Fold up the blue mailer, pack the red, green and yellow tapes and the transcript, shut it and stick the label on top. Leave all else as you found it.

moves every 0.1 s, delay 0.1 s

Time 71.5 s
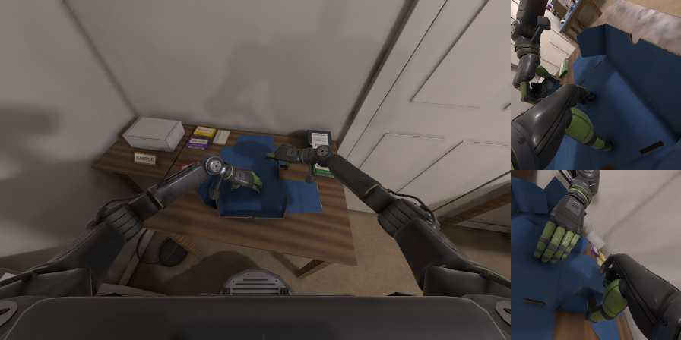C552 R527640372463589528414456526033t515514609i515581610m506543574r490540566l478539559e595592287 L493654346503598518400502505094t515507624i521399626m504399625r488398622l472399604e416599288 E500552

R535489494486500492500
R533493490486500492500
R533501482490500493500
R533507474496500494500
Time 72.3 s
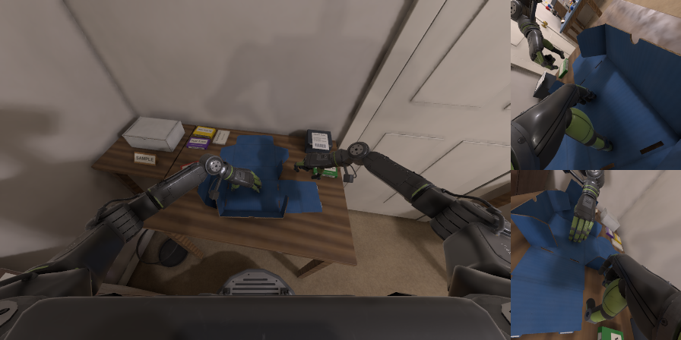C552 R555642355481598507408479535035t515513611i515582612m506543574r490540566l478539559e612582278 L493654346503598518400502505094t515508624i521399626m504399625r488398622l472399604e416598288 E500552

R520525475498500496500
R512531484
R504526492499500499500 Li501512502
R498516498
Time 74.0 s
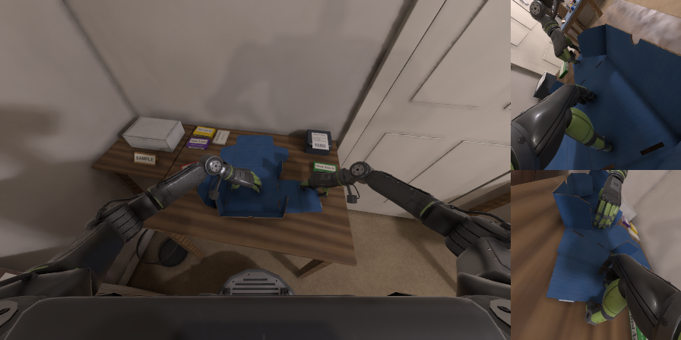C552 R561656343495600502406495535037t514510612i515582612m506543574r490540566l478539559e615583273 L492654346504598518400503505094t515508624i521400625m504399625r488398622l472399604e415599288 E500552

R490496501494500484500
R490495501494500483500t502505498
R490494501493500483500t503506498 Li501510502
R490496501493500483500
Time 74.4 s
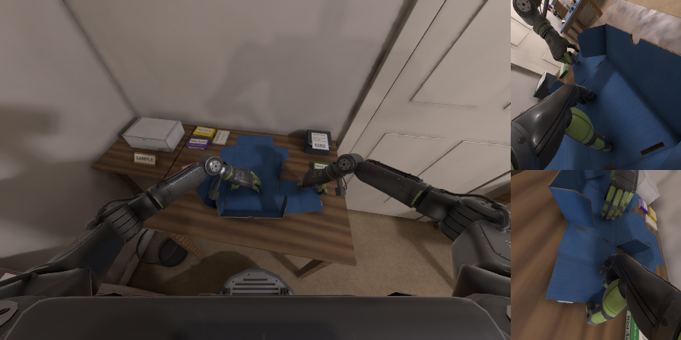C552 R561654344520598492408522534038t514510612i515581611m506543574r490540566l478539559e611579282 L492654346504598518400503505094t515508624i521400625m504399625r488398622l472399604e415599288 E500552

R489497500494500484500t503507497
R490496499495501485500 Lt501491502
R489494499t502508496i500500502
R487490499499500499500t502509496
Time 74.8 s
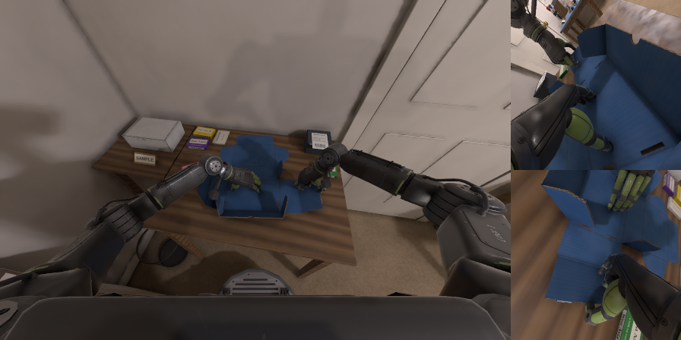C552 R560651344538591486415541533037t515510612i515581612m506543574r490540566l478539559e606577288 L493654346504598518400503505094t515508624i521400625m504399625r488398622l472399604e415599288 E500552

R483485500502500508500t503509496
R479481501505500515500
R477482501506500517500t503510495i500500499 Li501509502
R476485500506500518500e510500489
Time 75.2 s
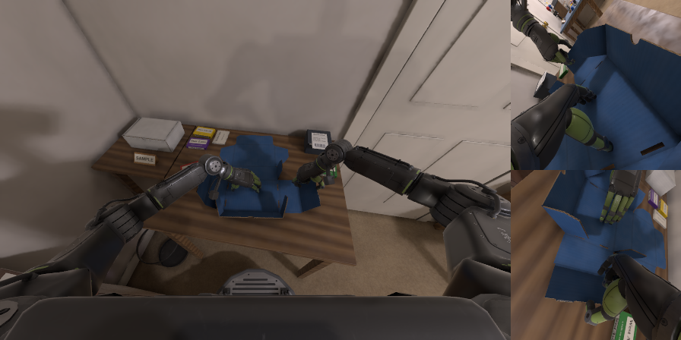C552 R554643344523597492409524534036t516511611i515581613m506543574r490540566l478539559e610576285 L492654346504598518400503505094t515508624i521400625m504399625r488398622l472399604e415599288 E500552

R476490500506500519500
R478495500506500519500t500505498i501498497
R483499501506499518500t499504499i501496498m500500499
R488503501506496517500t499500500i501495497m500500501
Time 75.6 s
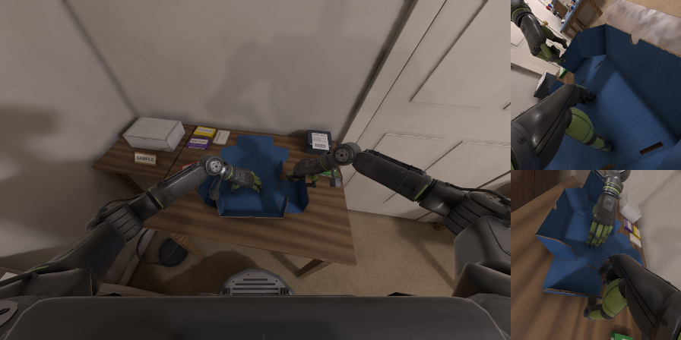C552 R546639345500600500406500534029t518518606i516580610m506543574r490540566l478539559e613577281 L493654346503598518400502505093t514507624i521399625m504399625r488398622l472399604e416599288 E500552

R492508499504492515500t499501500i500499500m500500501 Li501510503
R496510497503489511500t500505499i500497499m500500498r500500498l501500499
R499507497502490505500i500497500r500500497l501500497
R502504498500492500500t500506499i500496499m500500497r500500497 Lt502492502i501509502
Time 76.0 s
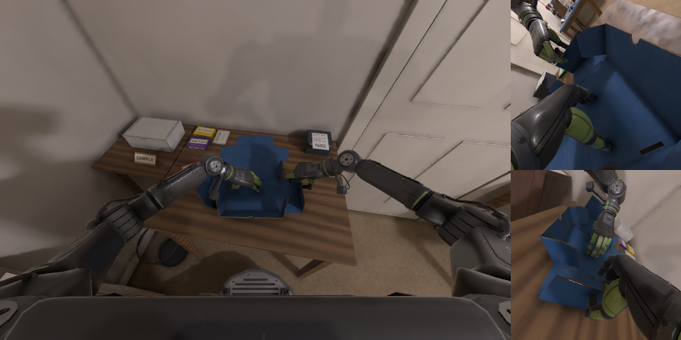C552 R543642343481598504404480522025t516520606i516576609m506544573r490540565l479539559e613583277 L493654346503598518400502505093t515507624i521400626m504399625r488398622l472399604e415599288 E500552

R503502499499494497500t501507499i501494497m500500497r500500497l500500498 Lt502492502i501507502
R502502499499494497500t501507499i501494497m500500497r500501498l500501498 Li501506501
R503502499500494497500t501507499m500500497r500501498 Li502505501
R503503499500494497500t501508499i501496499m500500497r500501498l500501498 Li502504501
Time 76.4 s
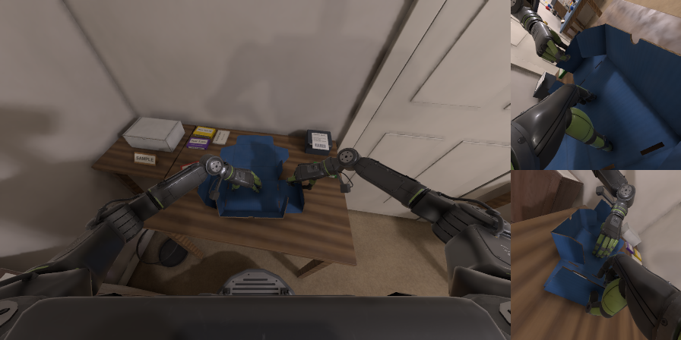C552 R544643343483599502402483512015t517526605i517569606m506544570r490541561l479540556e611583278 L493654346503598518400502505093t515508624i521401626m504399625r488398622l472399604e416599288 E500552

R504502499499496496500t501508499i501496499m500500497r500501498 Li502503500
R503501499499498496500t501508498i500495499l500500498 Li502502500
R503501500500499497500t501508498i500495499r499501499 Li502502499
R504501500500499497500t502508497i501495499 Li502500499
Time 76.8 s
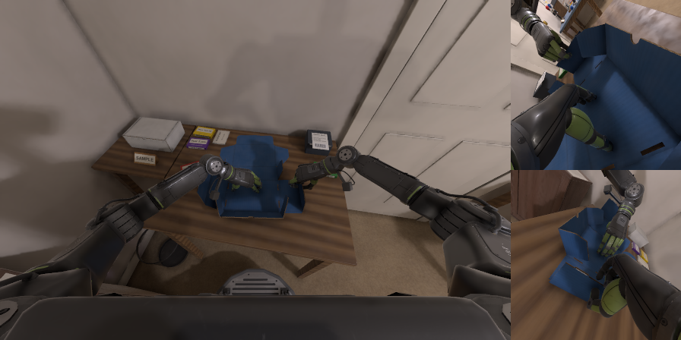C552 R546644342489599501401489507007t517532605i518564605m506544566r490542559l478541553e610582280 L493654346503598518400502505093t515508624i521401626m504399625r488398622l472399604e416599288 E500552

R504501500500498497500t502509497i501495499m500500499r500500499 Li501502499
R504501500500498497500r500501498l500501499
R504501500t501508497i501495499m500500498
R504500499t501507496m500500499
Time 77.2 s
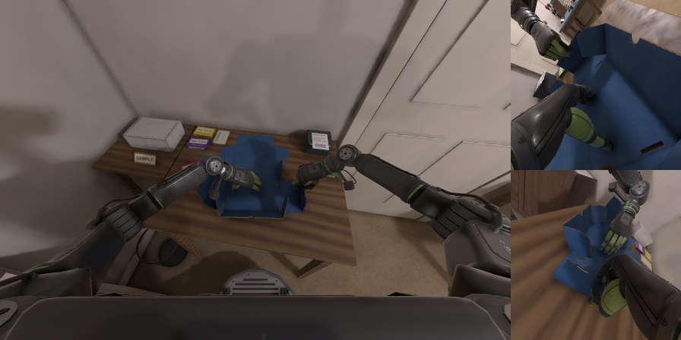C552 R549644342493600501400493504000t518538604i519557604m506545565r490543557l478541552e611581280 L493654346503598518400502505093t515506625i521398624m504399625r488398622l472399604e416599288 E500552

Rt501510495i501494498r500500499 Lt502494501
R500500500t501511495i501493498 Li501505502
Rt501511495i501492498m500500499l500500499
R499501500t501512494i501491497 Li501505502
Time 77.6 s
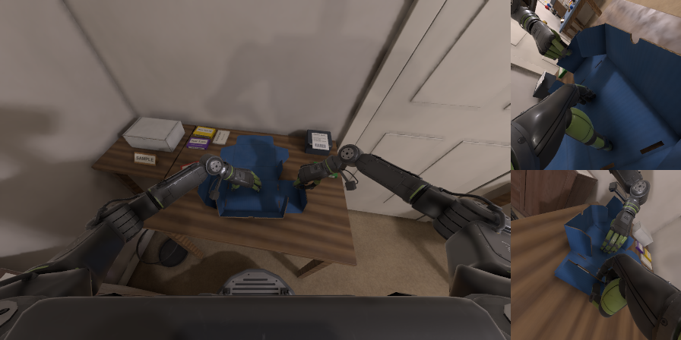C552 R550644342493600501400493504000t518541604i520556605m506545564r490543557l478542552e611581280 L493654346503598518400502505093t515507624i521398625m504399625r488398622l472399604e416598288 E500552

R499501500t501513493i501490495 Li501505502
R500498500r500501499
R499494499i501489494
R496487499500500498500t502513492 Li501505502
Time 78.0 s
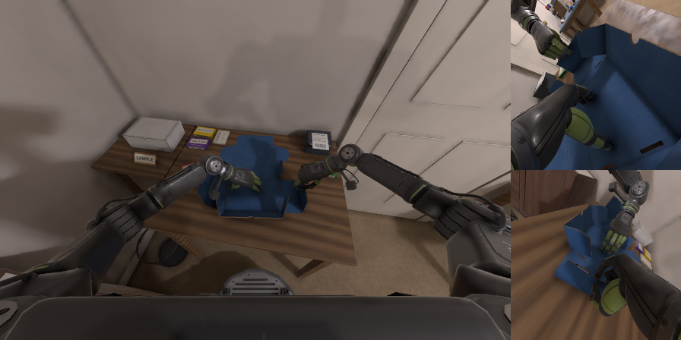C552 R550643342493600501400493505000t518541605i522556606m506545563r490543556l478542551e611581280 L493654346503598518400502505093t515507624i521398625m504399625r488398622l472399604e416598288 E500552

R492481500499500495500e502488506 Lt501493502
R485478501499500492500e498485513
R479476501500499488500 Lt501492502i501505501
R473477501500499486500
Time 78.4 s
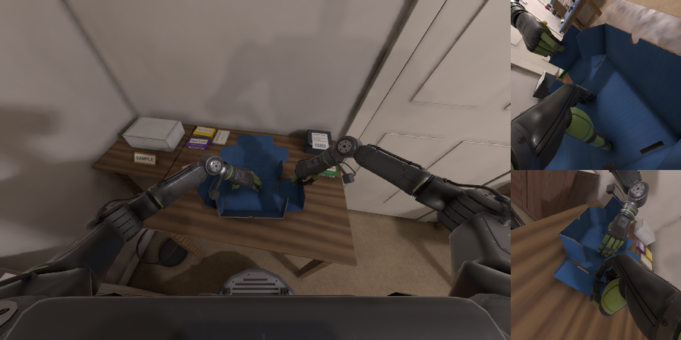C552 R546635342502600500400502505000t518541605i520555606m506545563r490543556l478542551e612576283 L492654346503598518400502505092t515506625i521399626m504399625r488398622l472399604e415598288 E500552

R468479502499500486500 Lt500496501i500501500m500501500
R462485502499500486500t503514492i501488493 Lt500492502i500503501m500502501
R458490502500500485500 Lt500490502m500503500
R456497503500500485500 Lt500492501m500502500
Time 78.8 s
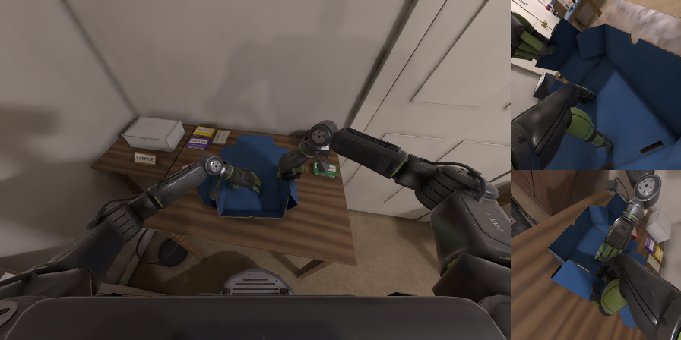C552 R531627342527596499404527505000t518541605i519556607m506545563r490543556l478542551e598571298 L493654346503598518400502505092t515506625i520399626m504399625r488398622l472399604e416599288 E500552

R455504503499500486500
R454513504499500489500i503487491 Lt501490502i501504501m500502501
R459517504500500492500 Lt501491502i501503501
R485509503500500498500e484500505 Lt501493502i501502501
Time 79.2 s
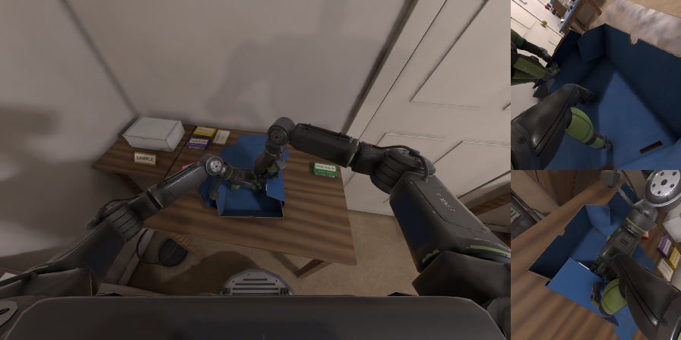C552 R512631343544590498410544504000t518541604i518558609m506545563r490543556l478542551e577571308 L493654346503598518400502505092t514506625i520398626m504399625r488398622l472399604e416599288 E500552

R513497502500500505500t503513494i504485488 Lt501495501m500501500
R529491501500500508500 Lt501493501m500502500
R533490501500500509500 Lt501490502i501504501m500503501
R539494501500500513500 L497514498499500502500t501490502
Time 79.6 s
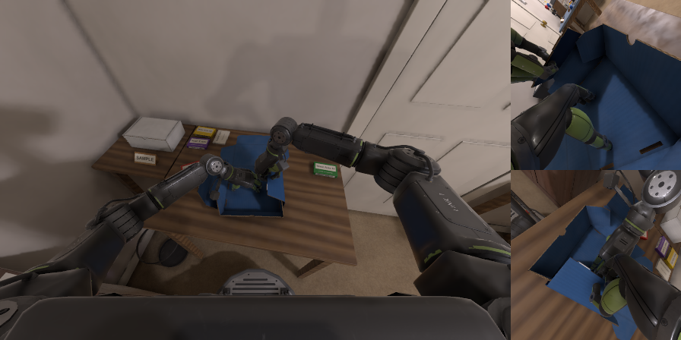C552 R520627343537593499407537505000t518541604i519557607m506545563r490543556l478542551e587570305 L493654346502598518400502505092t514507624i520399626m504400625r488398622l472399604e416599288 E500552

R546497500500500517500t502510496i503488493 Lt501492502i501502501m501501501
R544500500500500518500t501503499i501496499 Lt501493501i501501500
R537498500500500517500t500499500i500502501
R526483500500500516500t500497500i499505501 Lt501492501
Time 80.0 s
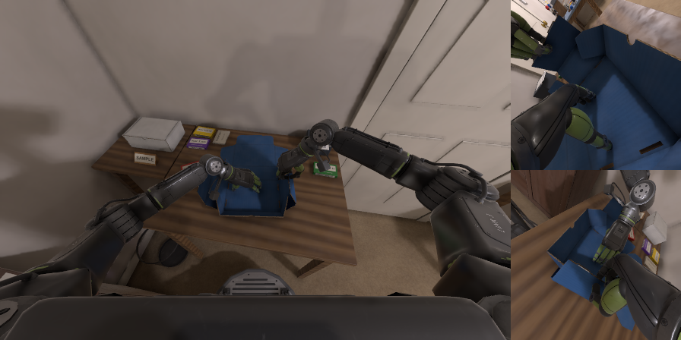C552 R535626342516599500401516505000t518541605i519556607m506545563r490543556l478542551e603572294 L493654346503598518400502505092t514506625i520399626m504400625r488398622l472399604e415599288 E500552

R518469500500500514500t500495499i499507500 Lt501494501m500501500
R509476501500500508500t499484501i498515500m500499505r500498503l501499504 L497514498t501496501
Rt499484501m500498507r500499503l500499503 Lt501497501i500502501m500501500
Rt499490500m500499507r500498506l501498506 Lt501498501i501501501m501500500
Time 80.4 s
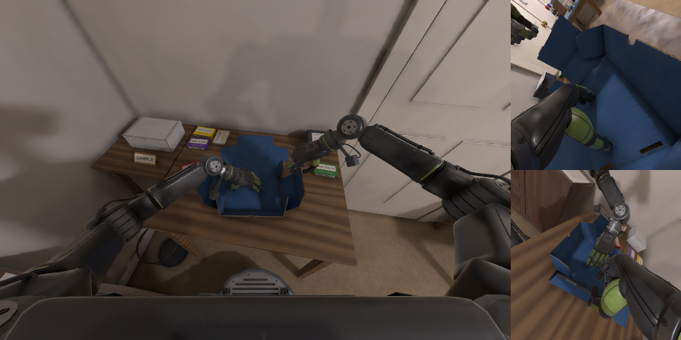C552 R541617342499600500400499505011t517530606i517568607m506544566r490542558l478541553e612571286 L493654346503598518400502505093t514507624i520398625m504400625r488398622l472399604e415599288 E500552

Rt500494500m500500506r500499503l500500503
Rt500497501m500501504l500500503 Lt501499500m500499500
Rr500500502l500500502 Lt501496501i501501500m500500501
R500500499m500500501r500500503 Lt501494501i500502500
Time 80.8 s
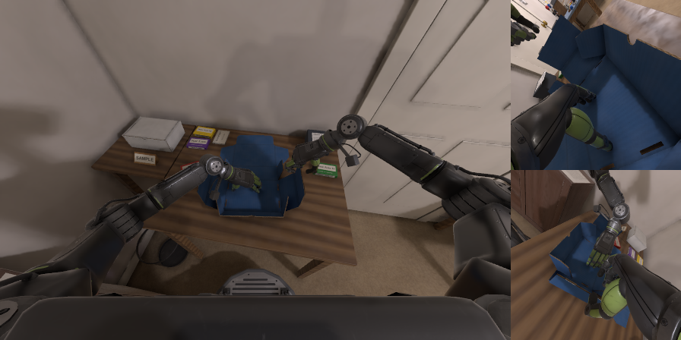C552 R541617342500600500400500505022t517521606i517573607m506543573r490541562l478540557e612571286 L493654346503598518400502505092t514507624i520399626m504400625r488398622l472399604e416599288 E500552

Rm500500501r500500502 Lt501495501
R499500500r500500502l501500501 Lt501495501i501500500
Lt501496501i501499500m500499500
Lt501497501
Rr500499501l500499501 Li501499500
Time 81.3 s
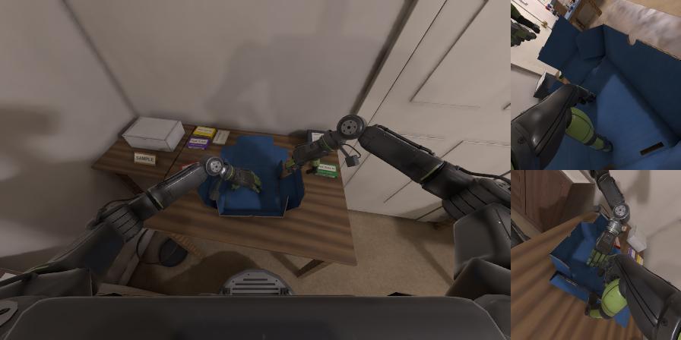C552 R541618342500600500400500505022t517521607i517573607m506544574r490541565l479540559e612571286 L493654346503598518400502505092t514507624i520399626m504400625r488398622l472399604e416599288 E500552

Rt500499501i500501502m500500501 Lm500499500
Rt501495508i500508510m500501511r500499505l500499501
Rt502484516i501520517m498511533r499502527l501497513
Rt500474515i503526514m498539546r497527550l499510537
Rt498475508i504519506m498559537r496560548l494542546
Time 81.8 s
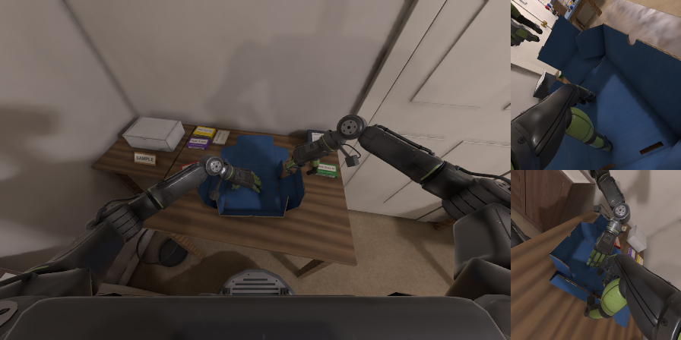C552 R541618342500600500400500505034t518515616i516584619m506544589r490538575l479537563e612571286 L493654346503598518400502505092t514507624i520399626m504400625r488398622l472399604e416599288 E500552

Rt498484501i504508500m500550516r499559526l492563528
Rt498493499i502504499m500523501r501534505l495550505
Rt499497499m500509499r501514498l499526493
Rr500508499l500509495
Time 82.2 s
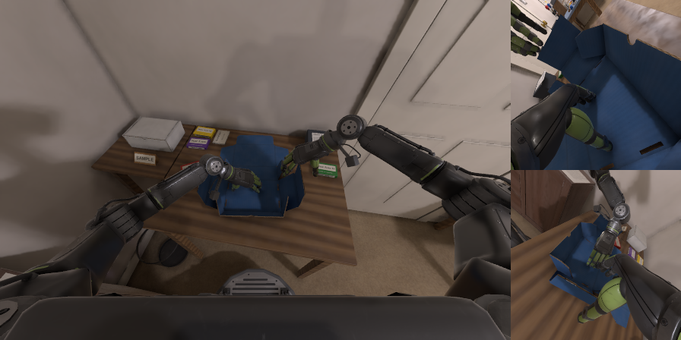C552 R541618342500600500400500505096t516489624i521601626m504603625r488599623l472595607e612571286 L493654346503598518400502505092t514507625i520399626m504400625r488398622l472399604e416599288 E500552

hold
R500494502500500499500t500515501i500488501m500488500r500489500l500488504e500494503 Lt501496501i501501501
R499484505500500498500t500516501i500488501m500488500r500489500l500488505e499489506 Lm500500501
R498483513500500497500t500514501i500488500m500488500r500490499l500488503
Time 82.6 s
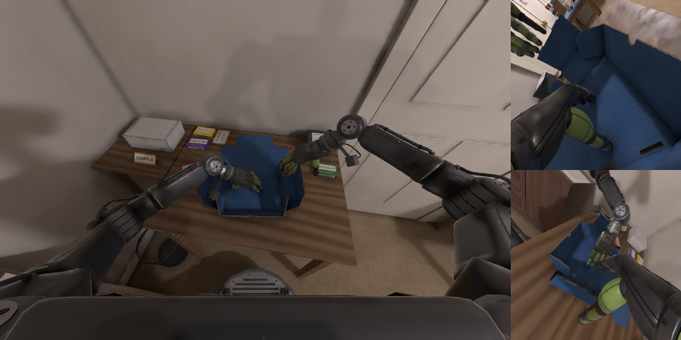C552 R541617342500600500400500504096t515492624i521602625m504603625r488603622l473596606e612570286 L493654346503598518400502505092t514507625i520399626m504400625r488398622l472399604e416599288 E500552

R497491524500500497500t499512500i500490500m500488500r500489500l499491500 Lt501497500
R498499531499500496500t499513500i500489500m500488500r500488500 Lt501498500
R497501534499500496500t500512500i500489500m500488500r500488500l499496498 Li501501500
R494504531500500496500t500511500i500489500m500488500r500488500l500493499 Lt501498501m500499500
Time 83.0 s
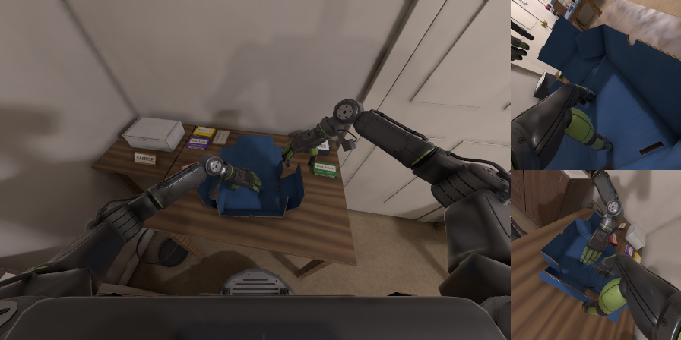C552 R541612353506600499400506504056t515513625i521583626m504584625r488585622l473579610e603567296 L493654346503598518400502505093t514507624i520398625m504400625r488398622l472399604e416599288 E500552

R491510527501500496500t500509500i500488500m500488500r500488500l500496500 Lt501499501
R488515521501500496500t500503499i500497499m500499499r500494500l500498500
R486518515500500497500t501515497i500492499m500496499r500495500l500498500
R485520511500500497500t500503500i500497500m500498500
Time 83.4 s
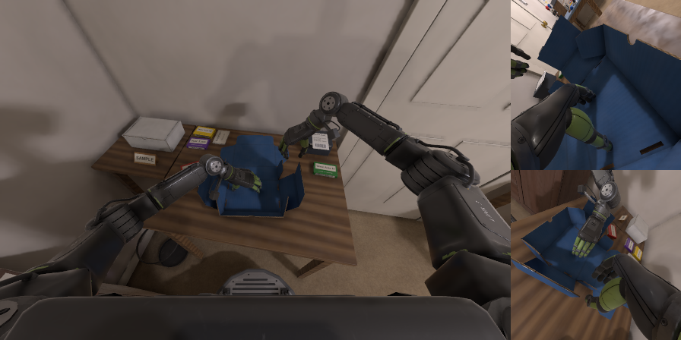C552 R537617364511599499401511504036t515522624i521573625m504575625r488573622l472574609e591568303 L493654346503598518400502505093t514507624i520398625m504400625r488398622l472399604e416599287 E500552

R485523508501500497500t501514497i500490498m500493499
R487521506501500498500t500496501i500499500m500496500r500498500l500498500
R492517504t500503500i500498500m500499500
R497514502500500499500t499493502i500503501m500500501
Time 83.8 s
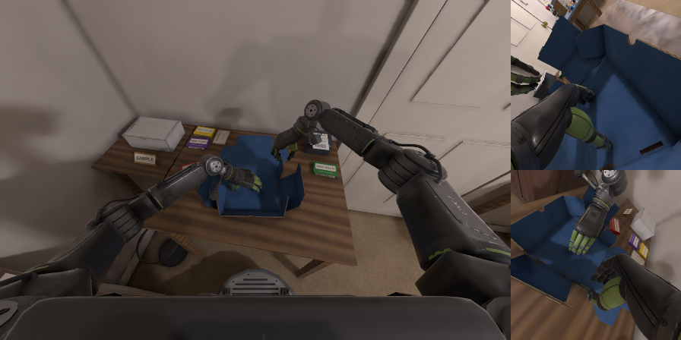C552 R531626367515599499401515504019t516533623i521565624m504569624r488570622l472572609e585570305 L493654346503598518400502505093t514507625i520398625m504400625r488398622l472399604e416599287 E500552

R500514501e497501500
R500514500e498503499
R500513500t500498500
R499514500
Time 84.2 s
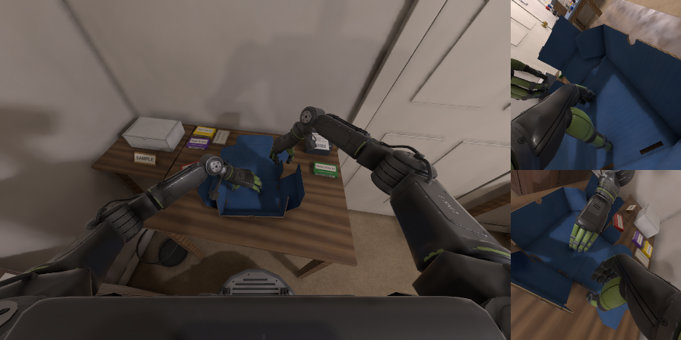C552 R531633367516599499401516504027t515526624i521568625m504569625r488569622l472571609e582573306 L493654346503598518400502505093t514507625i520398625m504400625r488398622l472399604e416599287 E500552

R500514500
R501513500
R500514500
R500511500
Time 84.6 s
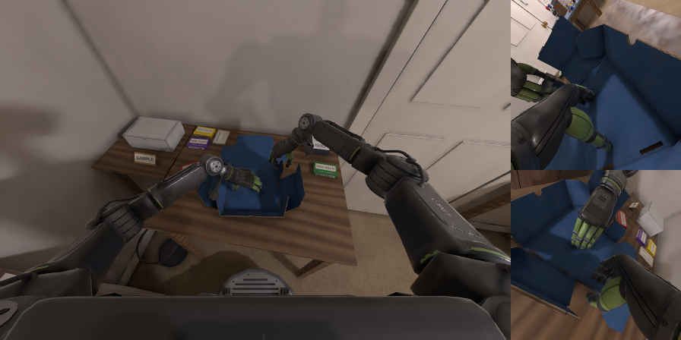C552 R531639367516599499401516504028t515525624i521568625m504569625r488569622l472571609e581575305 L493654346503598518400502505093t514507625i520398625m504400625r488398622l472399604e416599287 E500552

hold
hold
Rt500505500i500496500m500495500r500495500l500495500
hold
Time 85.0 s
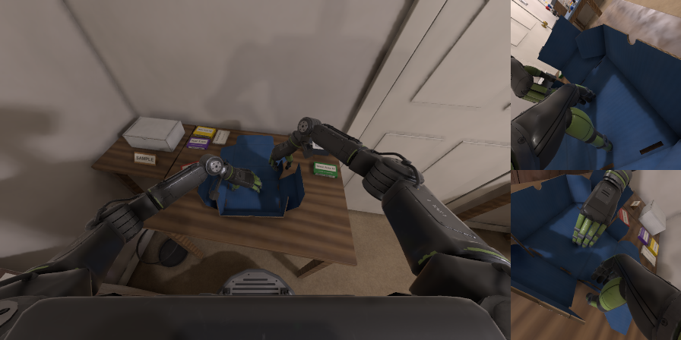C552 R531642367516599499401516504028t515526624i521568625m504569625r488569622l472571609e580576305 L493654346503598518400502505093t514507625i520398625m504400625r488398622l472399604e416599287 E500552

Rt500505500i500496500m500495500r500495500l500495500
Rt500504500i500496500m500495500r500495500l500494500
Rt500504500i500496500m500495500r500495500l500494500
Rt500504500i500496500m500495500r500494500l500494500
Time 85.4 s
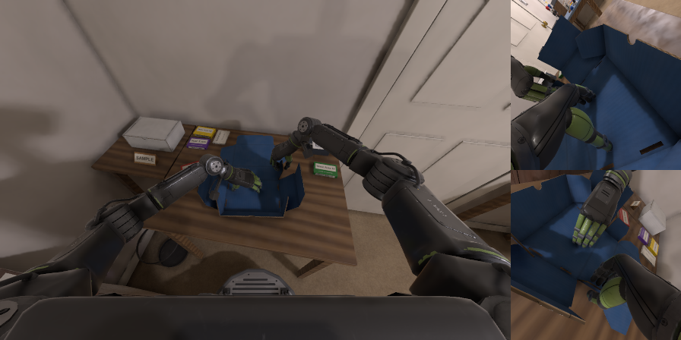C552 R531642367516599499401516504014t515532624i521562625m504561625r488561622l472562609e580576305 L493654346503598518400502505093t514507625i520398625m504400625r488398622l472399604e416599287 E500552

Rt500504500i500496500m500495500r500494500l501494500
Rt500504500i500496500m500495500r500494500l501494500
Rt500504500i500496500m500495500r500494500l500494500
Rt500505500i500496500m500494500
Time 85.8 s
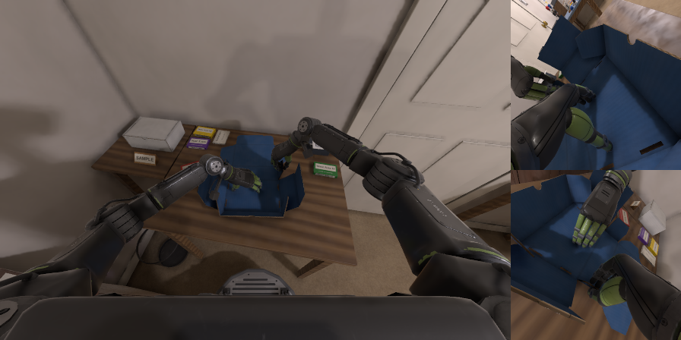C552 R531642367516599499401516504005t515536624i521557625m504555626r488554622l473555610e580576305 L493654346503598518400502505093t514507625i520398625m504400625r488398622l472399604e416599287 E500552

Rt500500499i500495500m500499500
Rt500500499i500495500m500500499r500500499
R500500500t501509497i500498499m500496498r500498499l500497500
Rt502523492i500493496m501492497r500497498
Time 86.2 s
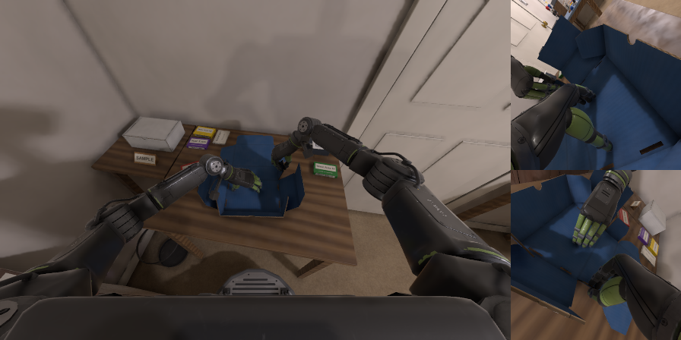C552 R531642367516599499401516504003t515535624i521553626m504554626r488552622l472552610e580576305 L493654346503598518400502505093t514507625i520398625m504400625r488398622l472399604e416599287 E500552

Rt504534485i499486493m501490496r500496498
Rt504535483i499484492m501488494r501495498
Rt504533483i498484492
Rm501487493r501494497
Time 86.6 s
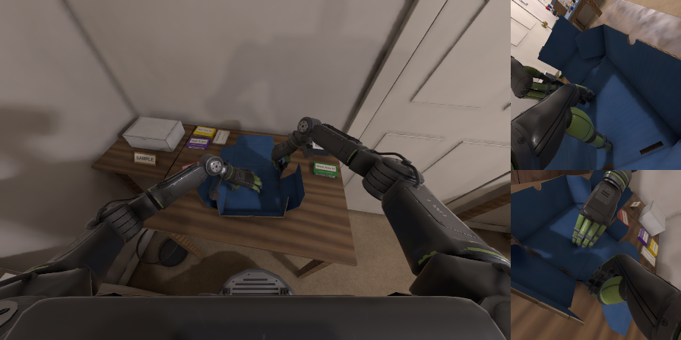C552 R530641368515599499401515504000t516539624i527552624m504553626r488552622l472550610e580576305 L493654346503598518400502505093t514507625i520398625m504400625r488398622l472399604e416599287 E500552

hold
hold
R502499497
R501498493501501499500
R501497491502501499500
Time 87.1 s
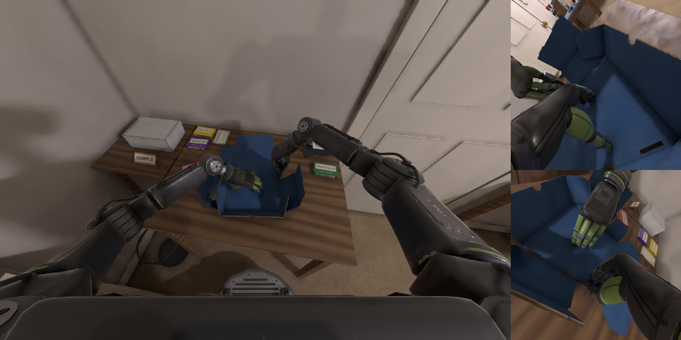C553 R530641367515599500401515504000t516539624i527551624m504553626r488551621l472550610e582577304 L493654345503598518400502505093t514507625i520398625m504400625r488398622l472399604e416599287 E500552

R501497489502500499500t504534483i493484492r501496498
R500497486501500500500
R499497483501500500500
R499498482502500499500 Lt501499500
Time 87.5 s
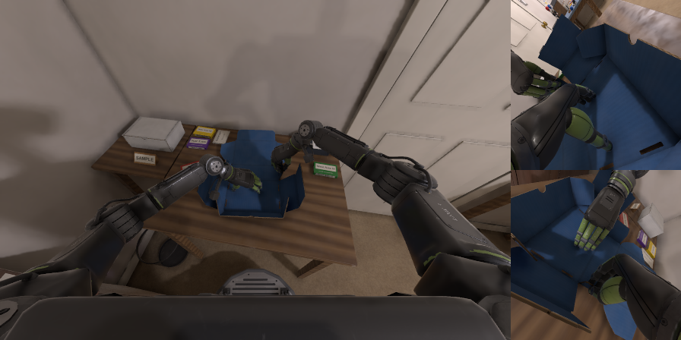C553 R530640363515599503401515505000t514540624i522552625m504553626r488552621l472550610e586577302 L493654345503598518400502505093t514507625i522397625m504399625r488398622l472399604e416599287 E500552

R498499481502501499500 Lt501498500
R497501481502501500500e515499492 Li499503501
R497502481502500500500t507532483i499484492r500498499
R497503487 Lt502498501
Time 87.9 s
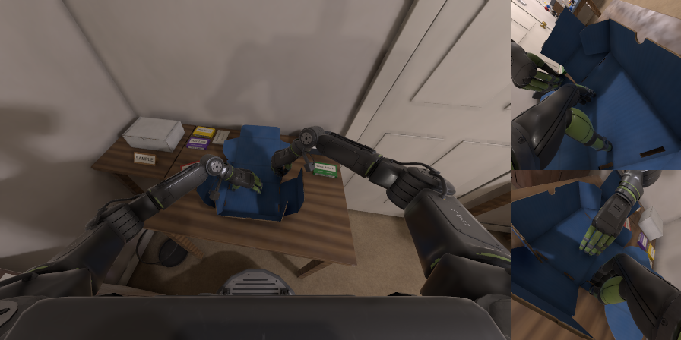C553 R529640357516598508401515506000t514540624i520553625m504552625r488550620l472550609e593577298 L493654345503598518400502506096t513507624i522396624m504398625r488398622l472399604e416599287 E500552

hold
Ri497482491r500499500 Lt502499501
R499503495 Li499503501
R500502494498501500500
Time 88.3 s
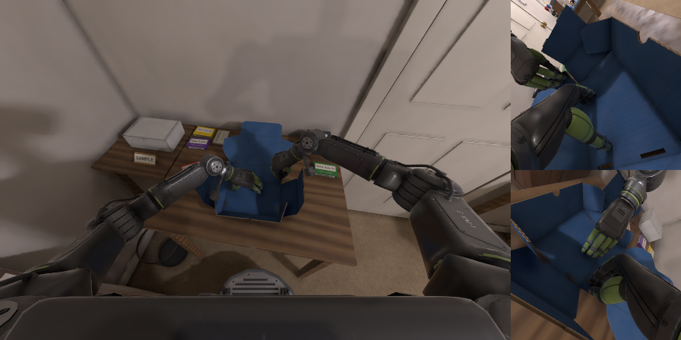C552 R529640355516598510401515506000t515540624i523553625m504551625r488550620l472550609e595577297 L493654345503598518400502506095t514507624i522395624m504398625r488398622l472399604e416599287 E500552

R503502489497505500500 Lt501497501i499504502m500502501
R505501483497508500500 Lt501495501i499505502
R502503479499506500500
R497507477501502499500 Lt502490502i499507502m499504501
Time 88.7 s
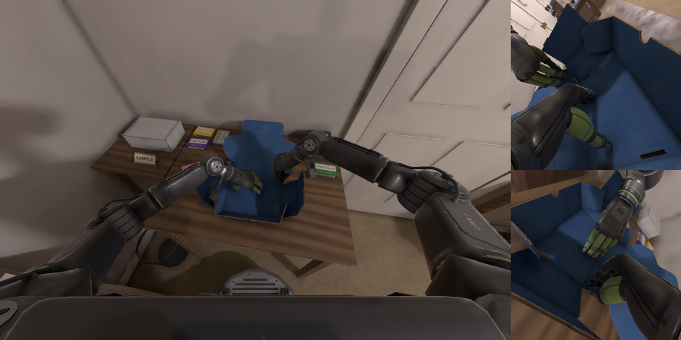C553 R531640351516598508402515514000t514540624i522552625m504552625r488551620l472550609e599577294 L493654345503598518400502506095t513507624i523396625m505398624r488398622l472399604e416599287 E500552

R495511476501501499500 Lt502489502i498508502
R495515477501500499500
R497520479501500499500t508534482 Lt503490502i498507502
R499521483501500499500 Lt503492502
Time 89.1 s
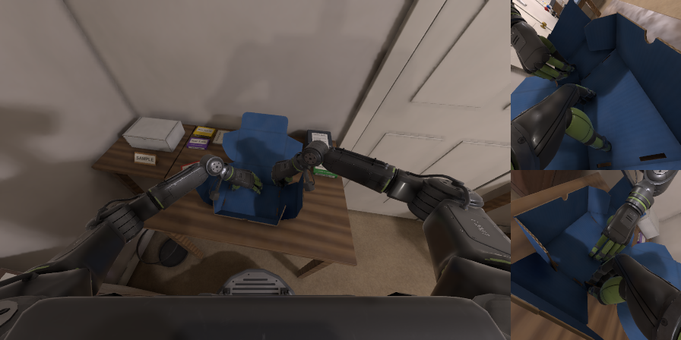C552 R528643344517598514402515515000t515539624i522552624m504551624r488551620l472550609e602580291 L493654345503598518400502506095t512507624i522396625m504397625r488398622l472399604e416599288 E500552

R501517489500500499500 Lt503494502i499506502m500504501
Rm501491496
Lt503492502i499506502
Lt503489502i499508502m500505501
